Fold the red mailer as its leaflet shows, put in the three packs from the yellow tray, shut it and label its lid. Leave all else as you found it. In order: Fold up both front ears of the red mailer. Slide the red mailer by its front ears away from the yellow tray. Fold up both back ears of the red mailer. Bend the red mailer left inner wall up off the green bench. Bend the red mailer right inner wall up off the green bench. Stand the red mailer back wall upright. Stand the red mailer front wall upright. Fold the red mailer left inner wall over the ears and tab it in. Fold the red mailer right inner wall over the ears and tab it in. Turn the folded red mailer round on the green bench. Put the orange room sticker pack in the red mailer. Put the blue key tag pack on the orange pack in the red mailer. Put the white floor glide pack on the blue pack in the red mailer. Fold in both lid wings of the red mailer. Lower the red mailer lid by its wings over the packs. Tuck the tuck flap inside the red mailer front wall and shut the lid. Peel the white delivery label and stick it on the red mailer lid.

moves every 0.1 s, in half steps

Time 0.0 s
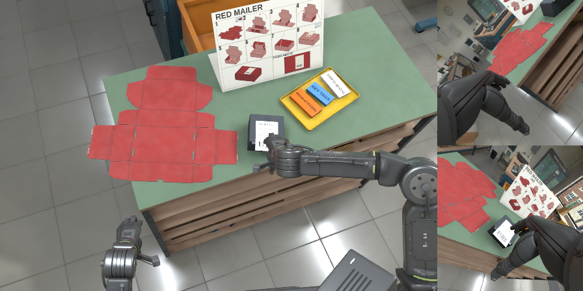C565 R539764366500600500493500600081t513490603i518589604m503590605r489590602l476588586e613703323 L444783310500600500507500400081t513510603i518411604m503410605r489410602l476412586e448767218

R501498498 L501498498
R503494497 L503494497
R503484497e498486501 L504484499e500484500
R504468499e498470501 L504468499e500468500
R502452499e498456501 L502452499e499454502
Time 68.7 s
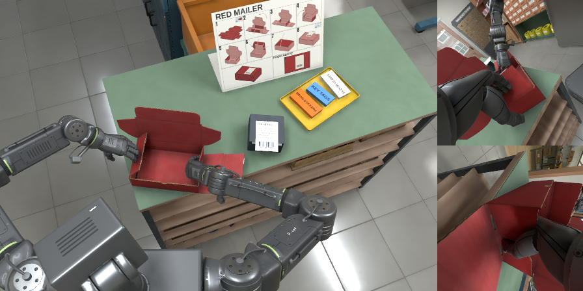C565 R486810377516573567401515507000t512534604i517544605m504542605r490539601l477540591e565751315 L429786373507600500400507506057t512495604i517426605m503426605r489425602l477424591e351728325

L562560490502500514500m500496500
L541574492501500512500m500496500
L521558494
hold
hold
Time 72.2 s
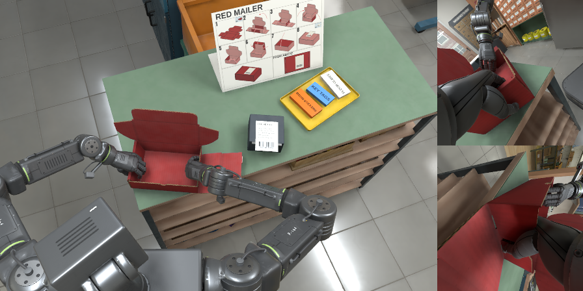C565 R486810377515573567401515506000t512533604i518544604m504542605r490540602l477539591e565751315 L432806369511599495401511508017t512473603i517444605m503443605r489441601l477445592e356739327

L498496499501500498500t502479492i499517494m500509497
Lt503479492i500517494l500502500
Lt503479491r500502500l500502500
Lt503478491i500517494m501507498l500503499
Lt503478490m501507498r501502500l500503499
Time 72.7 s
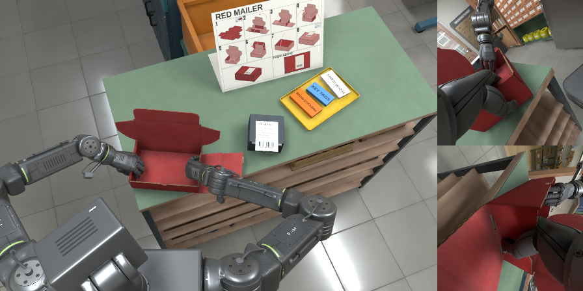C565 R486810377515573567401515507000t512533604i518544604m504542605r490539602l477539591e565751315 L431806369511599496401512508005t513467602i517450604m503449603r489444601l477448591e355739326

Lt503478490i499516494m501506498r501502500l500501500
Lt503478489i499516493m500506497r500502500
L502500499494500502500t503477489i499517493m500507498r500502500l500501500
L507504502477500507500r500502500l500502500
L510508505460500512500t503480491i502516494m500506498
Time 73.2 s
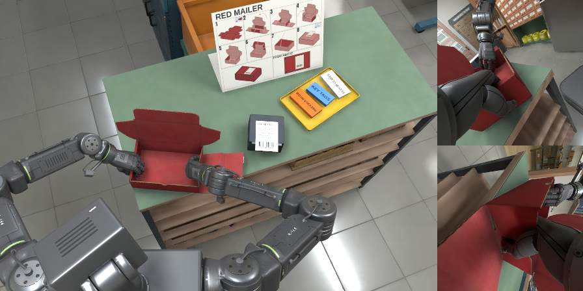C565 R486810377516573567401515507000t512533604i518544604m504541605r490539602l477539591e565751315 L432807369509599488401510508004t511467602i513451604m503450604r490447601l477448592e357740327

L512514507446502516500t503484493i504512495m500504498
L512516507448502515500t503489496i503508497m500502499
L509516502464502511500t501494498i501505498m500500501
L506520498t500497499i500502499m500498501r500499501e539510520
L501526498t501496499i500500501
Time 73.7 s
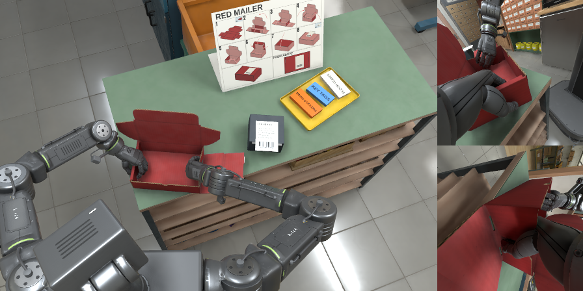C565 R486810377516573567401515507000t512533604i518544604m504541605r490539602l477539591e565751315 L433808369502593464400504507007t512471604i518452604m503450604r490447602l477449592e369742335

L501530498t501496499i500499500
L499530496t501493498i500501500r500501500
L499530496t500501501i500497501m500499501l500498500
Lt499501501m500500501r500502500l500497500
L498530494
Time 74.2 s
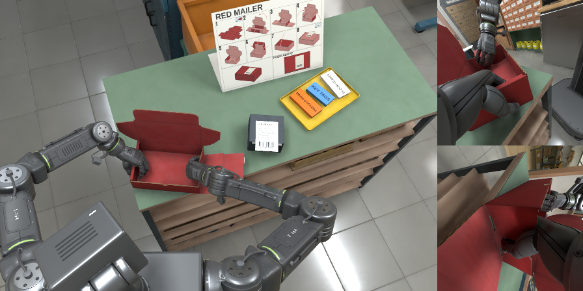C565 R486810377516573567401515507000t512533604i518544604m504541605r490539602l477539591e565751315 L434809370502594467400505507013t513475605i518450605m503449605r490448602l476447592e369742335

Li500499500
L494524493487500504500t499497500
L494512493493502511500t499496499
L496504493496504514500l501500500
L498502492495504512500t499496499
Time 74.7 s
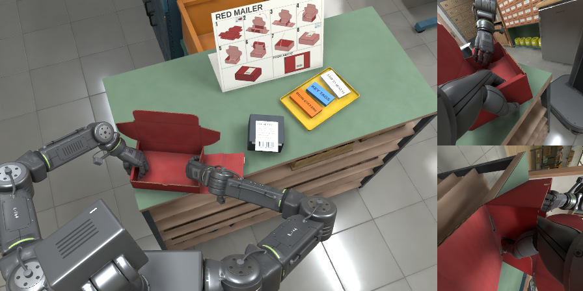C565 R486810377516573567401515507000t512533604i518544604m504541605r490539601l477539591e565751315 L433809370497595469400500509011t513473605i518449605m503449605r490449602l476447592e369740335

hold
hold
hold
Rt502536477
Rt500526487i499487493m500492495r500498499 Li500501500m500501500r500501500l500501500
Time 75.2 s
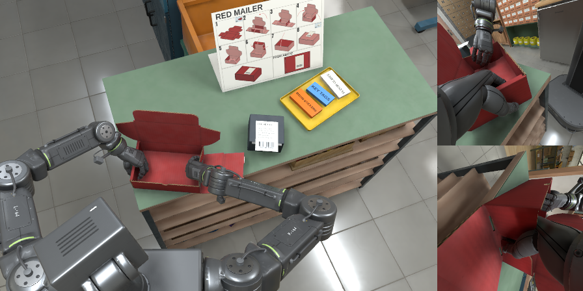C565 R486810377516573567401515507000t512533604i518544604m504541605r490539601l477539591e565751315 L433809369495594467400498509011t512472605i518449605m503449605r490449602l477447592e369740336

R499496498t500506498i500497499m500498499r500499500
R499494498t500499500i501501500m500501500r500501500l500501500
R499490498t501498500i502501500m500501500r500501500l500502500 Lt501498499
R499486496t500499500i501502500m500502500r500503500l500503500 Lt501497499l501500500
R499472490t500499500i500502500m500502500r500503500l500503500
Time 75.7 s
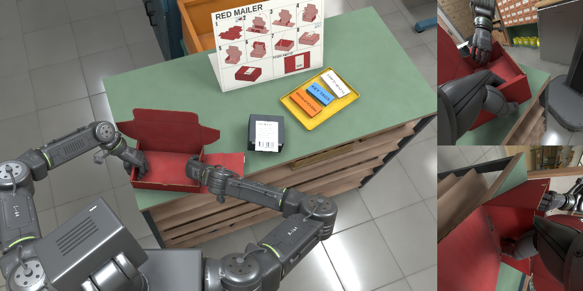C565 R486808377516573567401515507002t513530605i518547605m504544605r490541602l477541591e565750315 L433809369495594467400498509009t512472604i518450605m503450605r490450602l476448592e369740336

R499460482499502502500t500495499i500507500m501509500r500507500l499507500
R500448473490504509500t500489500i500512501m500514500r500516501l499518501
R501446468480508516500t500485500i500517501m500518500r500518501l499520501
R501442468475510522500t500483500i500519500m499518500r500519500l500520500 Lt501497500
R499442469474512524500t500483500i500519500m499516500r500518500l500520499
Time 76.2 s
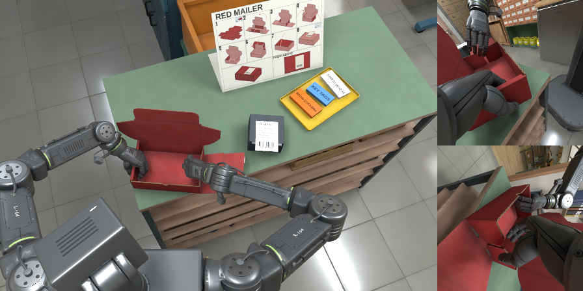C565 R486797371511581558401506511039t513514605i518567606m504565605r490562602l476565592e569745313 L433809369495594467400498509009t512472605i518450605m503450605r490450602l477448592e369740336

R502444470474512524500t500482500i500519500m500518500r499520500l501516498
R517452472471510521500t500482500i500515500m500519500r500520500l501515496
R563464479459512516500t500484498i500510499m500518499r500518499l501513494 Lt501498499
R610478484448512513500i500507498m500511499
R644488485446512514500i500505499
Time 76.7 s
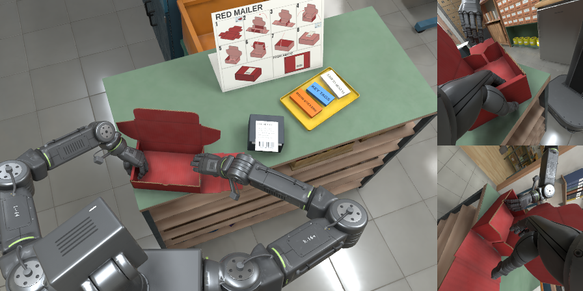C565 R495789366504594535402497519081t513491604i518586605m504588605r490588602l477586587e577734307 L433809369495594467400498509009t512471604i518450605m503450605r490450602l477448592e369740336

R655494481454510520500r500502500
R657502472468510524500
R655510469479510529500
R654522465484510532500 Lt501498500
R639540469489510533500
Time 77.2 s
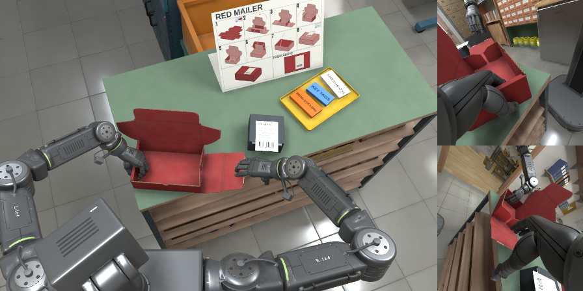C565 R532791358484598509406482529081t512490603i518589604m504589605r490590602l476588586e585726287 L434809369495594467400498509009t513472605i518450605m503450605r490450602l477448592e369740336

R596580478498508534500
R551604489503504530500 L497504497
R517582495506502519500
R503540497
hold
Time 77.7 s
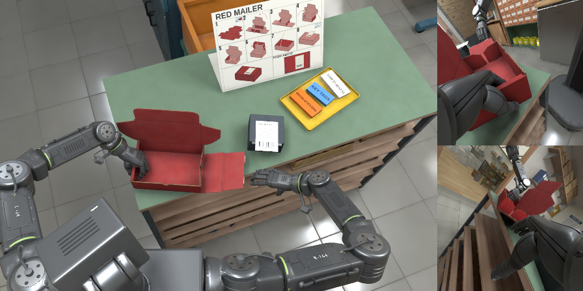C565 R541806356468594511411466531081t512490603i518589604m504589605r490590602l476588586e585731287 L434809369495594467400498509009t513471605i518450605m503450605r490450602l477448592e369740336

Lt501498499
hold
hold
hold
hold
Lt500498500
hold
hold
hold
hold
hold
hold
hold
Lt500499499
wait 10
Lt500498500
hold
hold
hold
Lt500499500
hold
hold
hold
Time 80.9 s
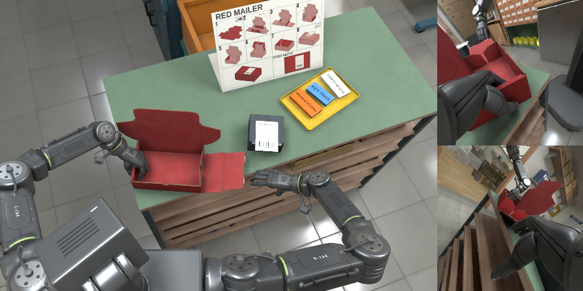C565 R541806356468594511411466531081t512490603i518589604m504589605r490590602l476588586e585731286 L434809369495594467400498509009t513471605i518450605m503450605r490450602l477448592e369740336

R471502507499496496500t500510501i500492501m500494500r500495500l500497502
R442502515496492495500i500487501m500488500r500489500l500492504e491510532
R420476518499490498500t500509501i500487500m500487500r500488500l500491504
R417446514501490502500t500507501i500495500m500494501r500495500l500492504
R423428508501490502500t500503500r500495500
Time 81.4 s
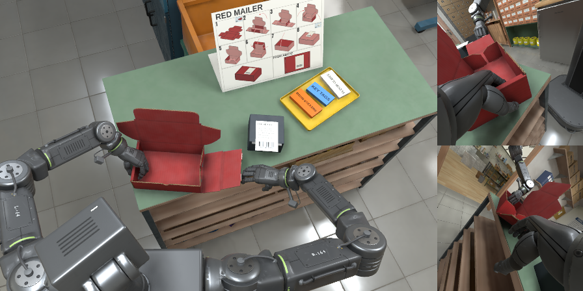C565 R530803359469595509409467526063t513500604i518575605m504577605r490579602l476579590e584732291 L434809369495594467400498509009t513472605i518450605m503450605r490450602l477448592e369740336

R431426508499490496500t500512500i500495500m500498500
R424430510497488488500t501523498i500488500m500494499
R412432512497488482500t502534494i499482499m500490499
R397438512495486476500t500493500i500504500m499500500
R389448512496486474500m500503500e468490582
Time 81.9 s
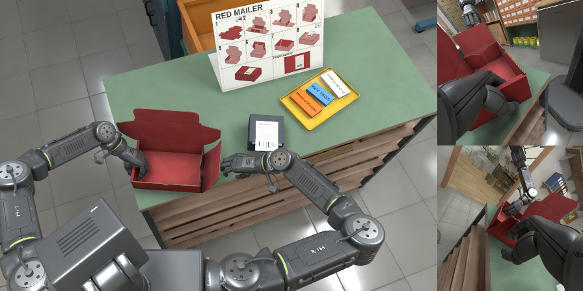C565 R512788361477597504405477518027t514527602i517563605m503569605r490575602l476577591e582730298 L434809369495594467400498509009t513472605i518450605m503450605r490450602l477448592e369740336

R387468513496488474500m500506500e456490597
R391488511497492476500m500505500
R402514508496496480500i500501500
R416536504497500484500 Lt500499499
R438560502498500486500
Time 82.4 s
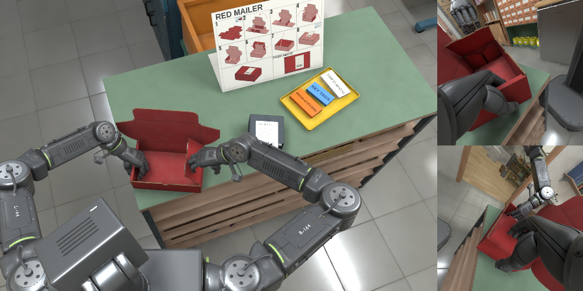C565 R490787364495600500401495513056t513504604i518572605m503575605r490575602l476577591e571729317 L433809369495594467400498509010t512472605i518450605m503450605r490450602l477448592e369740336

R458572500500500487500 Lt500498499
R479558498i500503500
Ri500502500
Rm500502501
Ri500499500 Lt500497500
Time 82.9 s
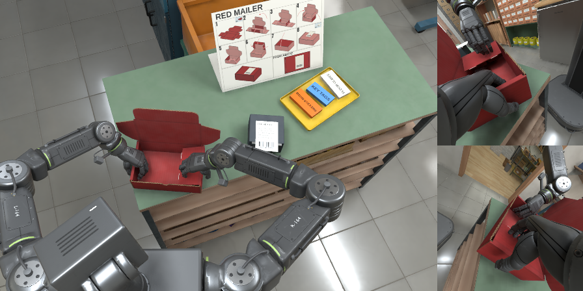C565 R485797364500600500401500513059t513504604i518575605m503576605r490575602l476577591e566733322 L433809369495594467400498510010t512472604i518450605m503450605r490450602l477448592e369740336

Ri500499500m501500501
R500502500t500503500i500498500m500498500r500497500l501496501
R499510502496500499500t500505500i500495500m500495500r500495500l501494501
R497522503491500498500t500505500l500494500
R497528503t500505500i500495500m500495500r499495500l500496500
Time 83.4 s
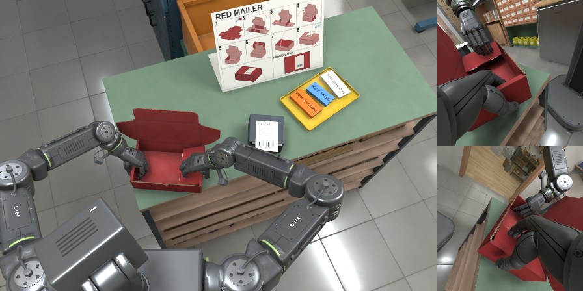C565 R484798365500600498401500513052t513508604i518571605m503574605r490571602l477571592e565734323 L433809369495594467400498510009t512471605i518450605m503450605r490450602l477448592e369740336

R498528499t500505500i500495500m500495500r499495500l500497500e488508510
R499526496499498498500i500500499m500499500r500495500l500495500
R501524496t500504500i500502500m500501500r500495500
R503524495499496496500t500504500r500495500l500496500 Lt501498499
R505520494t500504500r500501500l500496500
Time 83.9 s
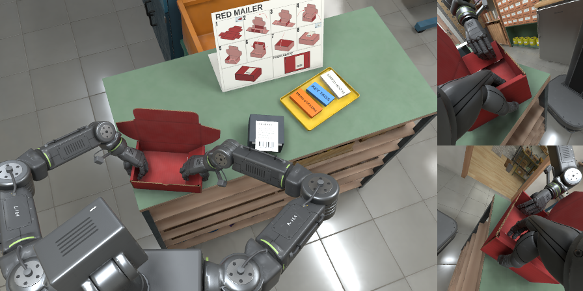C565 R484804364501600496401502512044t513514604i518569605m503572605r489565602l477565592e564736324 L433809369495594467400498510009t512471605i518450605m503450605r490450602l477448592e369740336

R505516494499498496500t500504500r500502500l500495500
R505514494499498498500t500504500
R507512494500498500500t500504500l500495500
R507510494501500504500t500505499i500496500m500498500r500499500l500506500
R508508493502500506500t500506499
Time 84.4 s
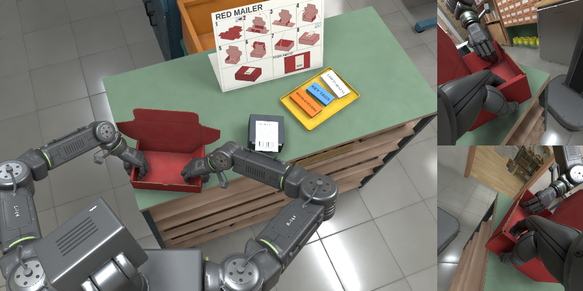C565 R485807364502600496401502510039t513519604i518569605m503572605r489567602l476561592e564737324 L433809369495594467400498510009t513472604i518450605m503450605r490450602l477448592e369740336

R508506493500500506500t500506499i500495500m500497500l500505500
R510502493500500508500t501505499i500495500m500497500
R509500495500500508500t501505499i500494499r501498500
R509498495500500508500t501505499i500493499m500497499
R508498498500500508500t501506499i500492499m500497499r501497500
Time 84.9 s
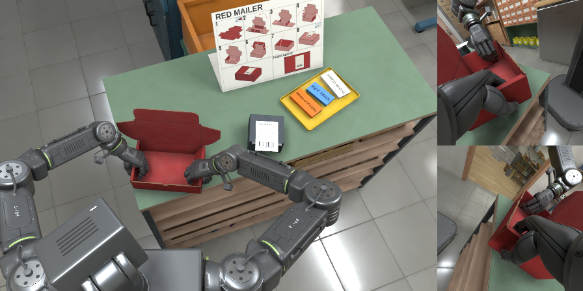C565 R487807363496600497401496510030t513525603i517566605m503568605r490566602l476566592e566738321 L433809369495594467400498510009t513472604i518450605m503450605r490450602l477448592e369740336

R508496498500502508500t500506499i500492499m500496499r500497500
R508496498502500508500t500506499i500492499m500497500r500496500
R507496496502500506500t500507499i500491499m500497500r500496500
R505496496502500506500t501507498i500490499m500497500r500496499 Lt500498500
R505496496t501508497i500489498m500496499r500495499
